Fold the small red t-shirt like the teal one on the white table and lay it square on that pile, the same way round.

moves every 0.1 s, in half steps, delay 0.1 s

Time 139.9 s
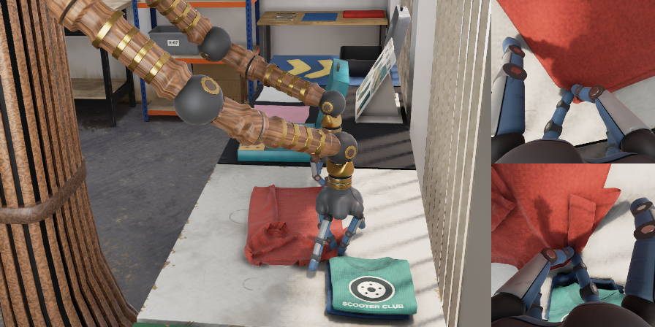C522 R553713634500600500579500439000t500489681i628500670m500507682r374500672e468596594 L559714725500600500402500478000t500509679i626500673m500490681r373500671e470603763

Ri493500504r504500502 Lr507500504
Ri494500503
Ri494500503r504500502 Lr505500503
Ri495500503 Lr505500503
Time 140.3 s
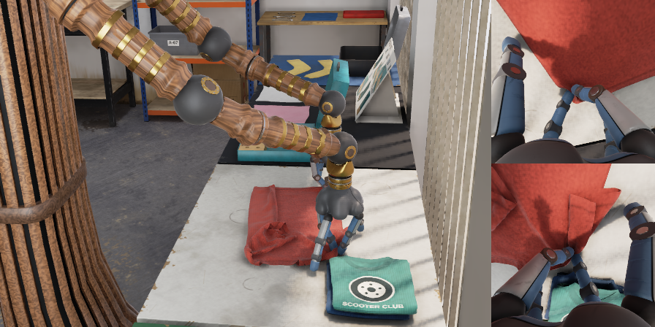C522 R553713634500600500579500439000t500489681i620500674m500507682r378500674e468596594 L559714725500600500402500478000t500509679i626500673m500490681r380500675e470603763

Ri496500503r503500501
Rr503500501
Ri498500501
Rr503500501
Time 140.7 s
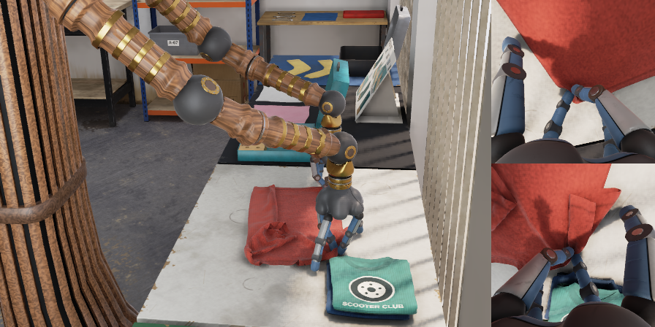C522 R553713634500600500579500439000t500489681i615500677m500507682r382500676e468596594 L559714725500600500402500478000t500509679i626500673m500490681r384500677e470603763

hold
R494496498e507494500 L496498499
R491488499 L493490500
R491476499 L490478501
R488470499 L488470499
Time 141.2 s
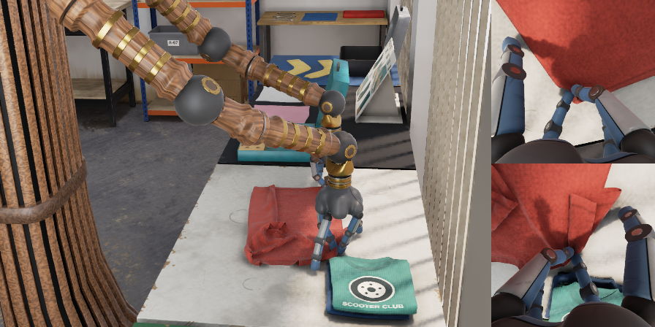C522 R552712634500600500579500439000t500489681i615500677m500507682r384500677e468596590 L559713725500600500402500478000t500508679i626500673m500490681r384500677e468603765

R482468498 L486470500e500492514
R478470497 L482472502
R479472498 L479474503
R479476498 L478476500
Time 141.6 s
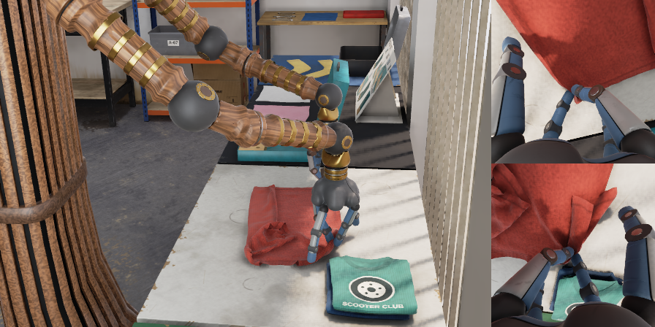C522 R549705634500600500580500439000t500489681i615500677m500507682r384500677e465597583 L556706725501600500402501478000t500508679i626500673m500490681r384500677e465603770

R481480499 L483480500
R484486499 L487486501
R491492499 L491492499
hold
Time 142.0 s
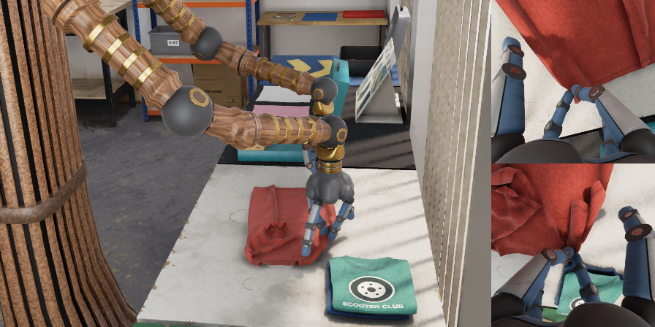C522 R546702634500600500580500439000t500489681i615500677m500507682r384500677e463598579 L553703726501600500402500479000t500508679i626500673m500490681r384500677e462604772

hold
hold
hold
hold
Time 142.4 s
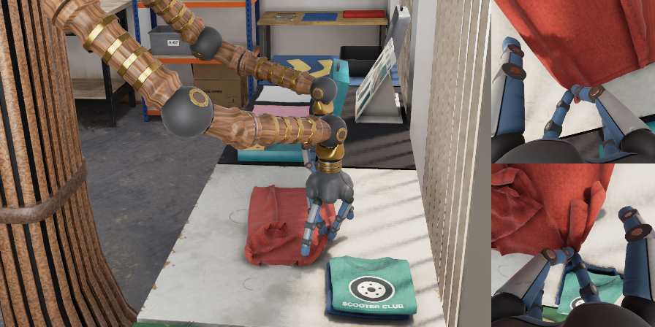C522 R546702634500600500579500439000t500489681i615500677m500507682r384500677e463598580 L552703726500600500402500478000t500508679i626500673m500490681r384500677e462604772

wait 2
R489496498 L492496502
R482492498 L484492502
R475490498 L477488502
R471488500e491502484 L472486503
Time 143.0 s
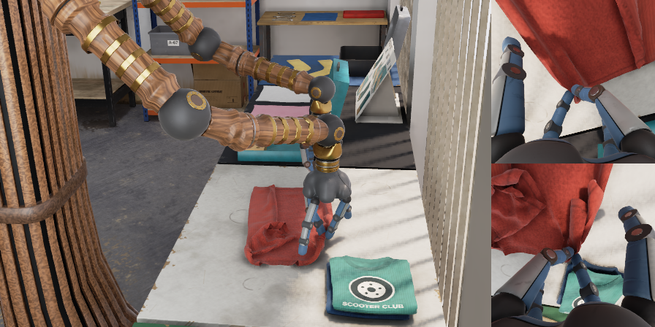C522 R543700634500600500579500439000t500489681i615500677m500507682r384500677e460599577 L549701726500600499402500478000t500508679i626500673m500490681r384500677e460605774

R468490498 L468490505
R469494499 L467494502
R468504500 L468502500
R468512500 L470510502e489504505
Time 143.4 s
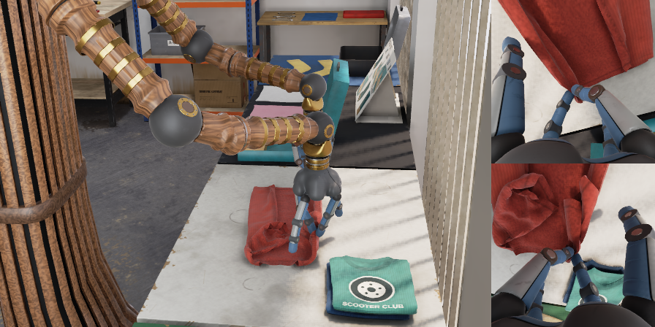C522 R537700634500600500579500439000t500489681i615500677m500507682r384500677e456601573 L543701727501600499402500478000t500508679i626500673m500490681r384500677e453608777

R470516502 L471512504
R471516500 L471512504
R471518500 L473516501
R476520500 L474520499
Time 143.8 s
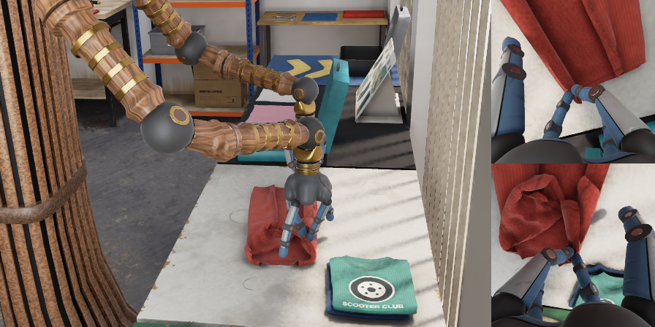C522 R531704634500600500579500439000t500489681i615500677m500507682r384500677e452604572 L538704728500600499402500479000t500508679i626500673m500490681r384500677e449609778

R478522500 L477522502502500501500
R481524499e497506505 L480522501
R483520500e499504504 L484518499
R488514499 L488512499
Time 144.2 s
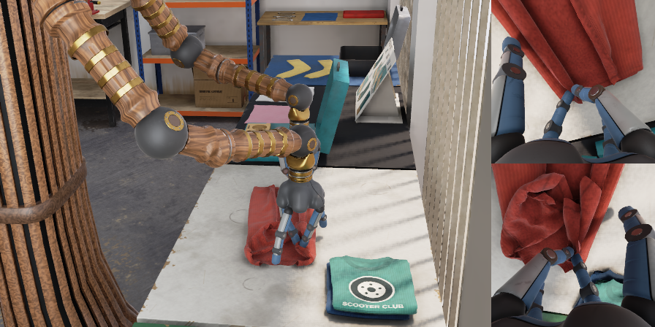C522 R527709635500600500579500439000t500489681i615500677m500507682r384500677e450606572 L534709728500600500402500479000t500508679i626500673m500490681r384500677e446612777

R491506499 L493506500
hold
hold
hold
R501500498
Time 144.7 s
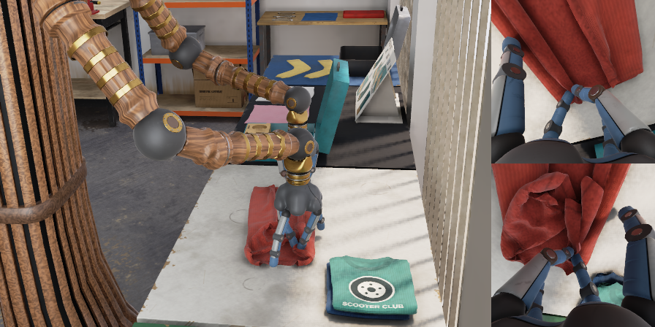C522 R526710635500600500579500439000t500489681i615500677m500507682r384500677e449607572 L533710728500600500402500479000t500508679i626500673m500490681r384500677e445612777

R505500496
R507500497 L498500499
R507498497
R507498497 L498500499
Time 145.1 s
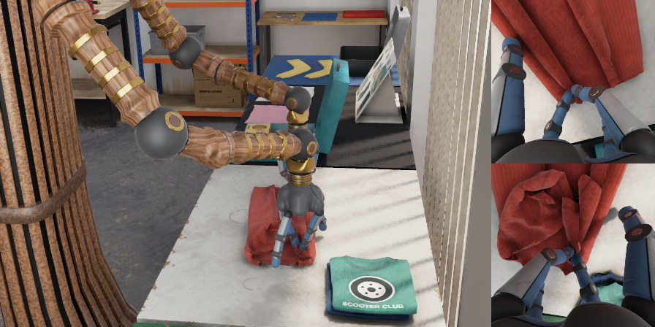C522 R528710634500600500579500439000t500489681i615500677m500507682r384500677e450606573 L533711728500600500402500479000t500508679i626500673m500490681r384500677e445612777

R505500496 L497500501
hold
hold
R498498499 L497498498
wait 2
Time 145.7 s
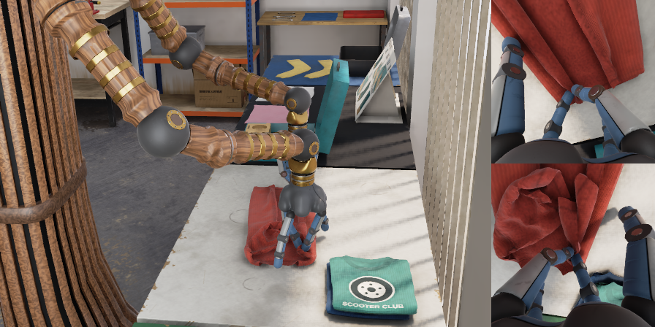C522 R529710634500600500579500439000t500489681i615500677m500507682r384500677e451606573 L533711728500600500402500479000t500508679i626500673m500490681r384500677e445612777

hold
Rt500532477i503500498m500454463r497500499 Lt500472479i505500496m500543463r497500498
Rt500515488i515500492m500481486r486500493 L496498499t500489490i510500493m500522481r485500492
R496500499t500493497i522500488m500506494r479500487 Lt500512499i518500487m500493495r476500486
Rt500485500i520500488m500522500r476500484 L496500499t500520501i516500488m500484498r478500486
Rt500484500i516500489m500523499r482500487 L494500498t500521502m499481500r485500489
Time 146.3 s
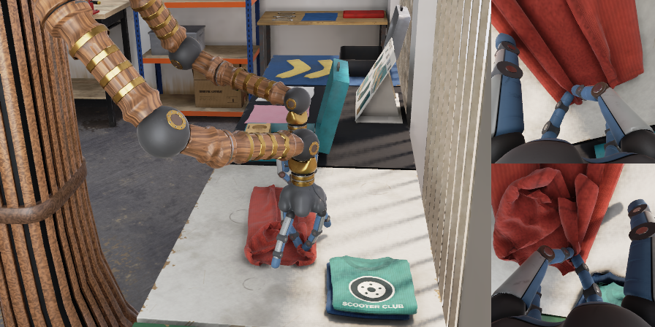C522 R529711634500600500579500439007t500484678i636500666m500511678r366500666e451606573 L533711728500600500402500479011t500517678i638500665m500487676r363500665e445612777

R497498498t500490501i510500491m500517500r488500491 Lt500511501m499485502
Rt500498500i510500491m500504499 L496498499t500502500i505500496m500494501r491500492
Rt500501500 L494498501i505500496m500499501
Rt500504498i505500496m500494498r501500501 Li505500496m500501501r495500496
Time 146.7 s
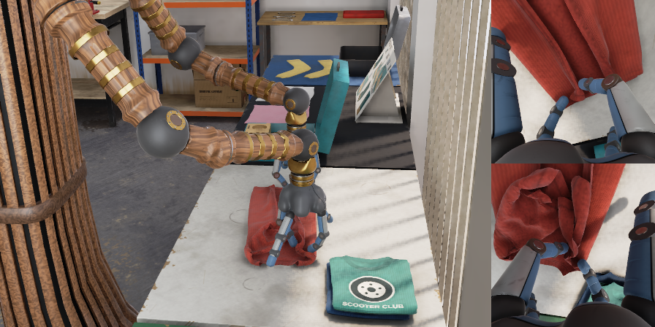C522 R529710634500600500579500439033t500474679i642500662m500526679r354500657e451606573 L532711728500600500402500479036t500528679i643500660m500472679r357500660e444612777

Rt500509496i501500499m500486494r505500504 L494500498t500499500r497500497
Rt500512494i495500504m500482491r507500506
Rt500497502i502500498m500503502r499500499 Lr499500499
Rm500510505
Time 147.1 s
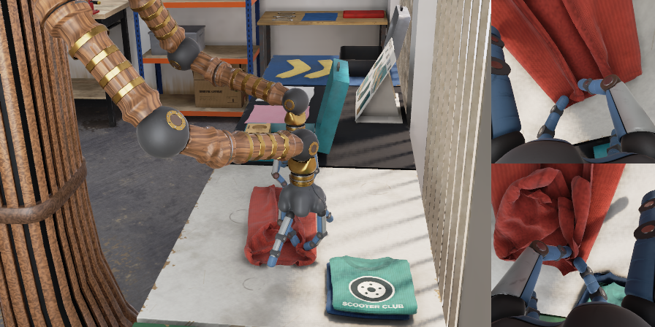C522 R529710634500600500579500439010t500483675i641500662m500513673r359500661e451606573 L532712728500600500402500479034t500527679i646500658m500473679r354500657e444613777

Rt500492504
hold
Ri501500499
R496498499 L498496499
R496486499 L497482501
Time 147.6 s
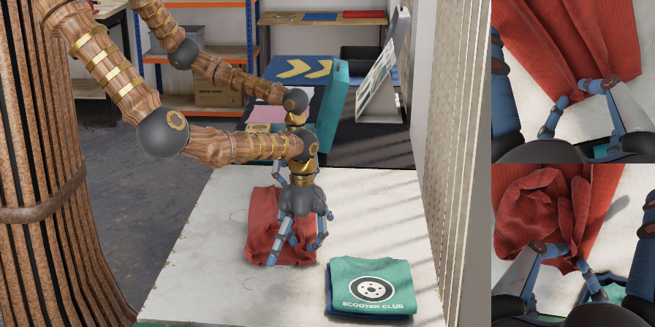C522 R529710634500600500579500439029t500475679i645500658m500525679r354500658e450606573 L532712728500600500402500479034t500527679i646500658m500473679r354500657e444613777

R497470498 L496464499
R499448497e508486484 L496444499e505486518
R497436498e511482481 L494432498500502500500e509482523
R497444498e508484484 L490438491500510500500e508484520
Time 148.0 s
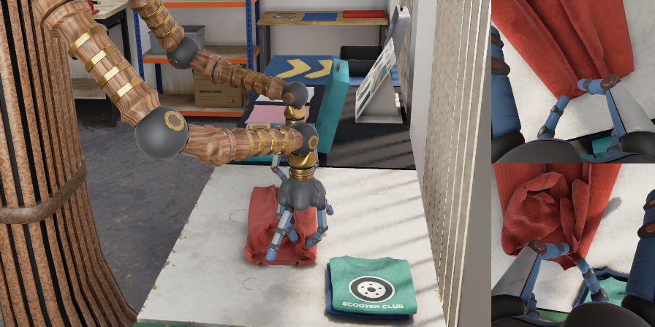C522 R529702634500600500579500439030t500475679i646500658m500525679r354500658e450604569 L531703728500600500402500479034t500527679i646500658m500473679r354500657e443610781

R498460496 L483456479500520500500e510486514
R499474494 L479470471500530500500
R500482493 L476478467499534502500
R498484492 L476480467501536503500
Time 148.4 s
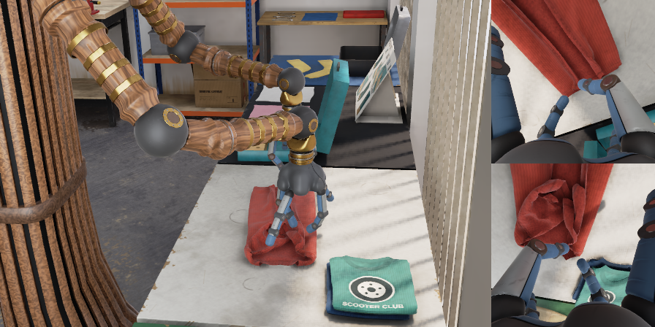C522 R529695633500600500579500439030t500475679i646500658m500525679r354500658e451603566 L528694724501600500400501496034t500527679i646500658m500473679r354500657e444608785

R498482492 L474478468502536501500
R497482493 L475478466500536500500
R497484493 L474480468500534500500
R497484493 L475480469500534500500
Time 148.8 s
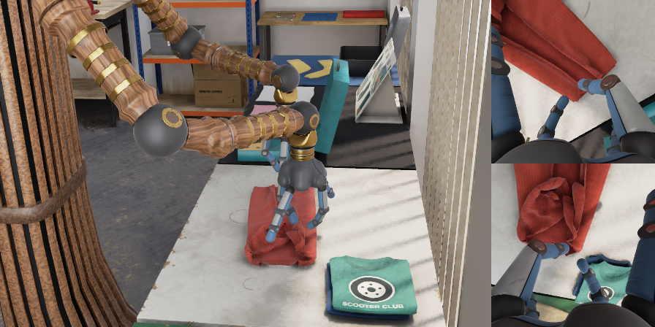C522 R529691632500600500579500439030t500475679i646500658m500525679r354500658e450602565 L523690717500600500403500523034t500527679i646500658m500473679r354500657e447605787

R497482493 L475480466499536502500
R497482493 L475480466499536502500e530480506
R498484492 L475480466500536500500
R498484492 L476478467500534500500
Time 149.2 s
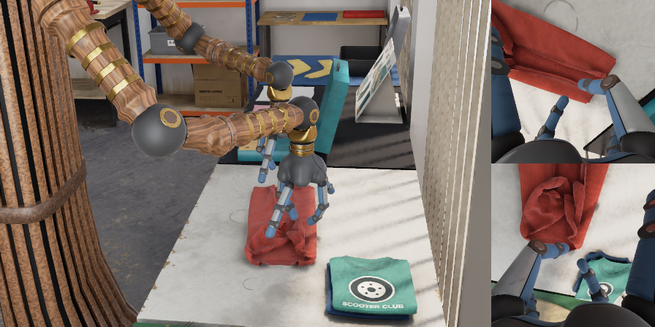C522 R529688631500600500579500439030t500475679i646500658m500525679r354500658e450602563 L518686710500600500413500549034t500527679i646500658m500473679r354500657e451601789

R497482493 L475480466499534502500
R496484495 L474480468499536502500
R497484493e508488496 L475480469500536500500
R499484494e509488494 L475480466500536500500
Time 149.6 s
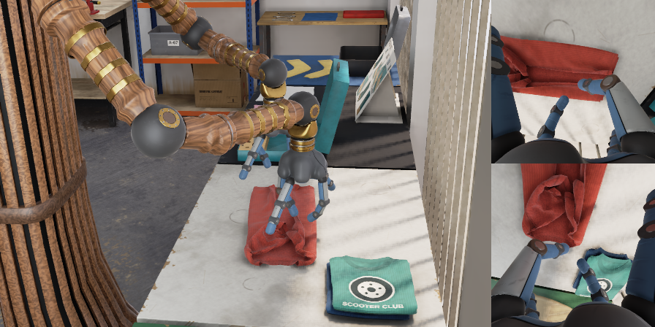C522 R529684630500600500579500439030t500475679i646500658m500525679r354500658e450601561 L513681703500600500429500570034t500527679i646500658m500473679r354500657e456597789

R499484494 L476480467500534500500
R497484493 L475478466500534500500
R498482492 L475480469500534500500
R497486493 L479484474499530502500
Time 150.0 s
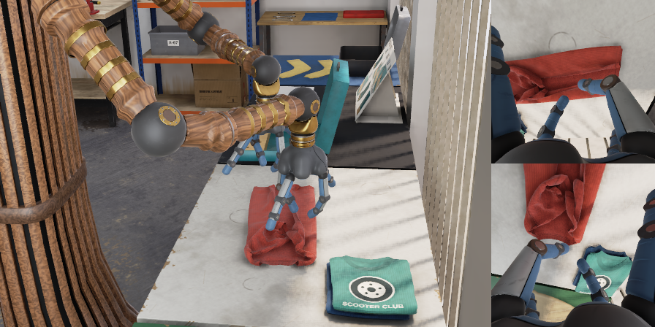C522 R529681628500600500579500439030t500475679i646500658m500525679r354500658e450600560 L508677695501600500450500587034t500527679i646500658m500473679r354500657e462594788

R498488496 L483488482499520502500
L491492489500510500500
L495496497500504500500
hold
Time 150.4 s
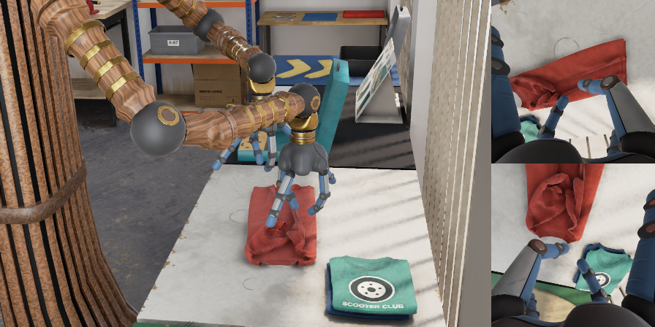C522 R529679628500600500579500439030t500475679i646500658m500525679r354500658e450599559 L506675692500600500462500593034t500527679i646500658m500473679r354500657e464592787

hold
hold
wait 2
R496498499
hold
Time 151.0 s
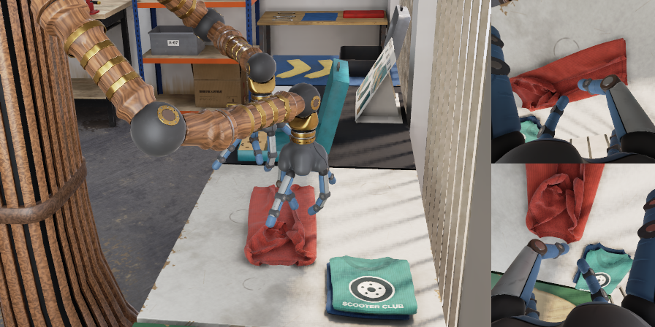C522 R529679628500600500579500439030t500475679i646500658m500525679r354500658e450599559 L506675692500600500462500593034t500527679i646500658m500473679r354500657e464592787

hold
hold
R498502499 L498502499
R498514499e508510503 L498514499e507512497
R497530501e508530503 L498532499e507530497
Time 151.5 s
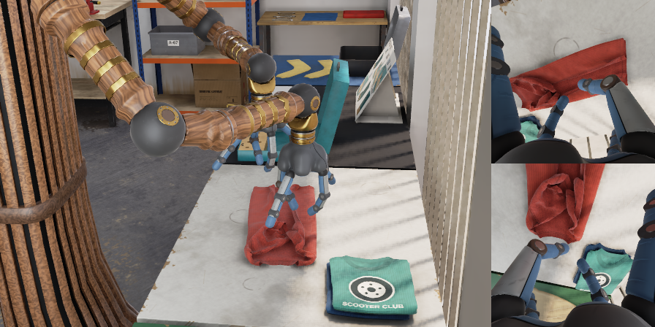C522 R529681628500600500579500439030t500475679i646500658m500525679r354500658e450600559 L506677692500600500462500593034t500527679i646500658m500473679r354500657e464593787

R497544501e504544505 L498544499e504544498
R498550499e503546507 L498550499e501546496
R498546499e504542505 L497548501e501544496
R497540501e505540503 L497542501e502542497
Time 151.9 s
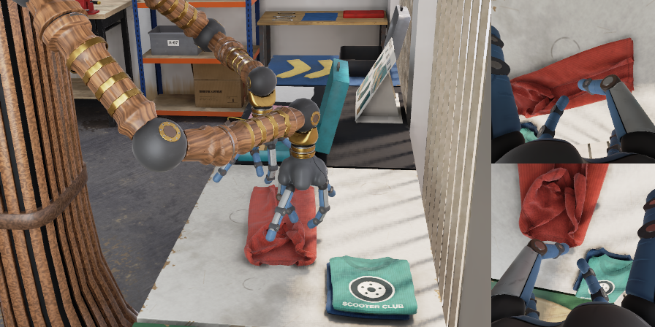C522 R529691628500600500579500439030t500475679i646500658m500525679r354500658e450610560 L506688692500600500462500593034t500527679i646500658m500473679r354500657e464603787

R498534499e506538502 L497534501e504540498
R498524499e507532500 L498522499e506532499
L498506499
hold
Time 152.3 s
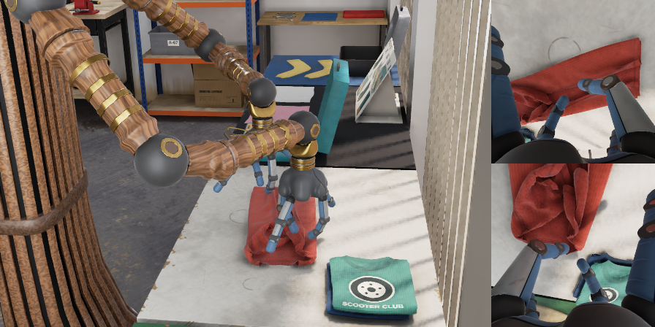C522 R529697628500600500579500439030t500475679i646500658m500525679r354500658e451617559 L506693692500600500462500593034t500527679i646500658m500473679r354500657e465609787

hold
R496500499
hold
Rt500501500m500499500 L497500498500498500500t500499500m500501500
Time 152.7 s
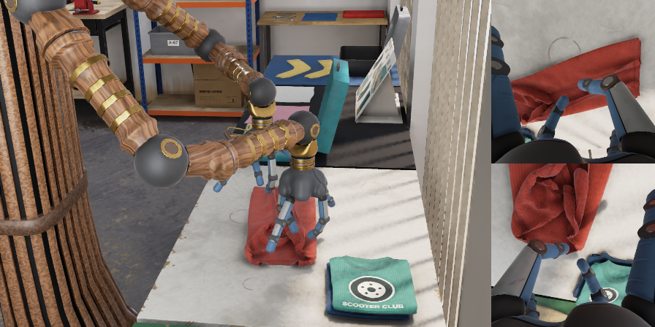C522 R529697628500600500579500439030t500475679i646500658m500525679r354500658e450617559 L506693692500600500462500593034t500527679i646500658m500473679r354500657e465609787

R500500500 L493498493500490500500t500495498i498500501m500509496r502500502
R501498498500498500500 L490498486499482497500t500499500i500500499m500502500r501500500
R502498497500496500500 L485496480499474497500t500495498i499500500m500508497r501500501
R504498498500496500500 L481496475498468499500t500488494i496500503m500517491r504500503
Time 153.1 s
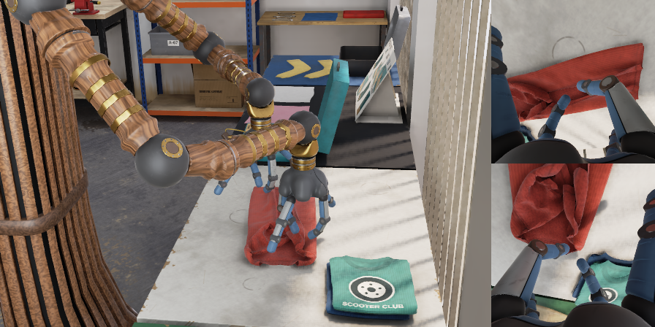C522 R529697628500600500580500440028t500476679i646500658m500524679r354500658e451616559 L504692689501600499451501587026t500524678i645500658m500478678r357500660e462613785

R503498499500496500500 L480496472498466496500t500501500i501500500m501500500r497500497
R504498498 L480496472498466496500t500504502i501500500m500493503r496500496
R504500498500496500500 L482496473499466497500t500507504i503500498r497500497
R504500498 L481498475498466499500t500502502r497500497
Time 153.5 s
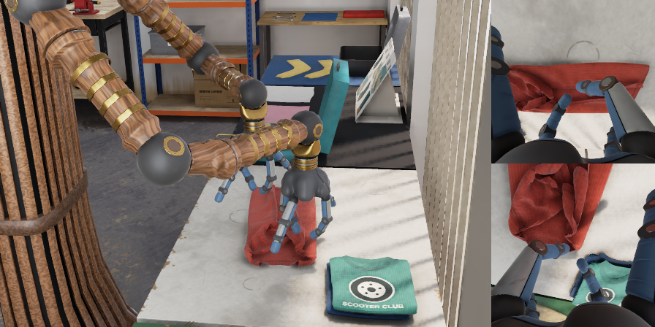C522 R531697627500600500582500443028t500476679i646500658m500524679r354500658e452615560 L500692684503600499430503571025t500523678i645500658m500478678r359500662e457620780

R504498498501496498500 L480498472497468498500m500498501r497500497
R504498498501496498500 L480496472499468497500r497500497
R503498499500496500500 L482496473499466497500r497500497
R504498501500496500500 L481496475498466496500r497500497
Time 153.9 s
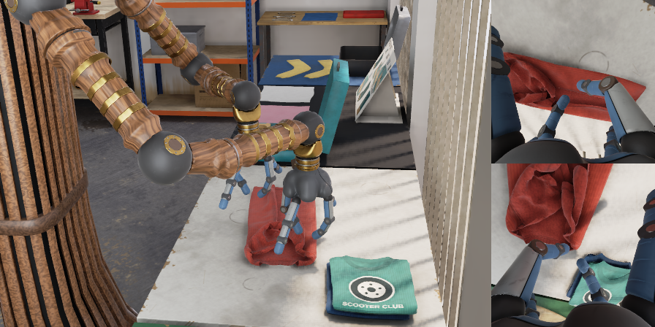C522 R532697627500600500584500445028t500476679i646500658m500524679r354500658e453615560 L497691677505600498414505551028t500524679i646500658m500476679r362500664e452627774

R506498499500496500500 L481496475498468496500
R504498498498496499500 L481496475499468497500
R504498498498496499500 L480496472498466499500r494500495
R503500499500496500500 L481498471497468498500
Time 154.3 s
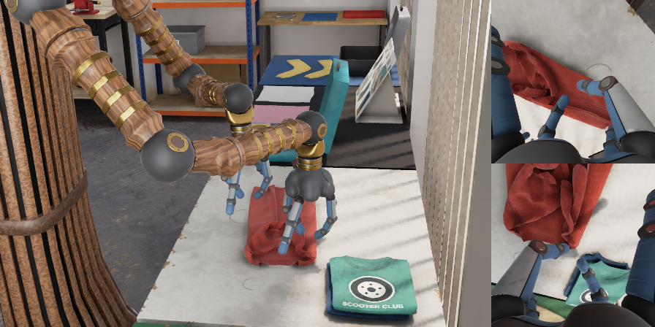C522 R533697627500600500585500448028t500476679i646500658m500524679r354500658e454614560 L493690672507600498404507527028t500524679i646500658m500476679r363500665e446634767

R501500498 L485500466499470497500e485524458
R501500498500496500500 L487502455499474497500r495500496e491522448
L490508443498478499500r495500496e494522438
R499500502500498500500 L493510435498480499500r495500496
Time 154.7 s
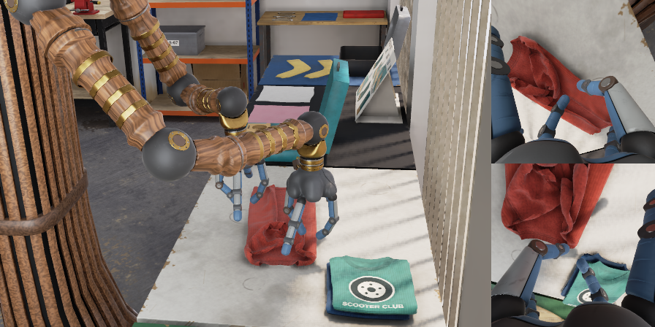C522 R534697627500600500587500450028t500476679i646500658m500524679r354500658e455613560 L491691662508600499401508507028t500524679i646500658m500476679r358500661e443639756

R499500502500498500500 L494510433498482499500r496500496
R499500502501496498500 L493510435498482499500
R499502502 L493512435497482498500
R499502502500498500500 L494512433497482498500e510504442
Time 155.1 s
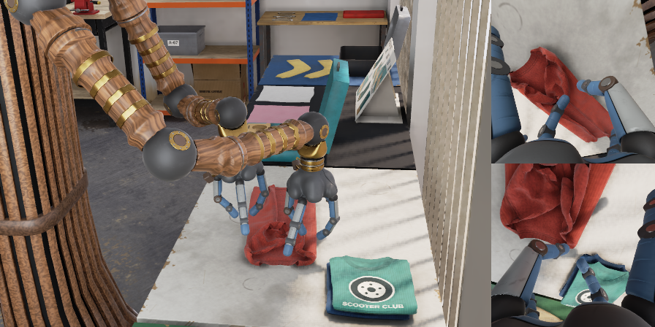C522 R534697627500600500588500452028t500476679i646500658m500524679r354500658e455613560 L490694647508600500401508492028t500524679i646500658m500476679r355500658e442643741

R499500502500498500500 L494510433497482498500e520498446
R499504502500498500500 L498514438497484498500
R497516501500498500500 L504526452497488501500
R496526502500498500500 L508534467497494501500
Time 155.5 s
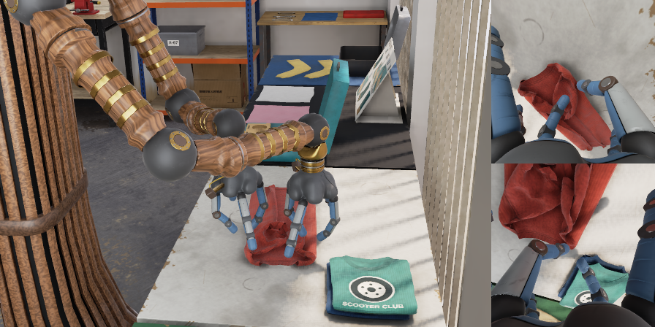C522 R534699627500600500588500453028t500476679i646500658m500524679r354500658e455614561 L490698634508600500402507480028t500524679i646500658m500476679r354500658e446642730

R495528504 L510534485497498501500
R497526505e503502509 L509530497
R498530503e505502511 L504532501
R497532501 L499532502
